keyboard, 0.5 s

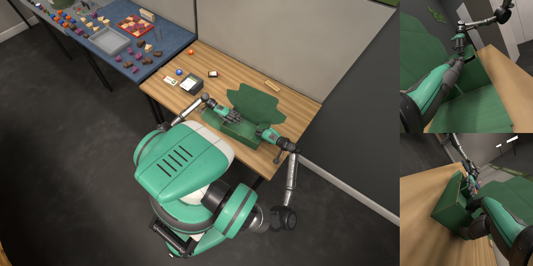R 324 1065 552, -4 88 47, -77 -33 54, 39, tips 15 27 125, 24 82 125, 6 80 126, -10 40 66, -21 39 60. L 131 1115 676, 35 86 -37, -77 49 41, 27, tips 49 -106 74, 27 -143 97, 4 -153 102, -18 -144 98, -40 -123 85. Base. Camera 1124, -3 88 48, 100 4 0

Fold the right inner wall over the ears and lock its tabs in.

R> d4 f8 s4 i2 e2 l9 x8 thumb 0 6 -1 index 0 1 0 L> d1 r4 z2
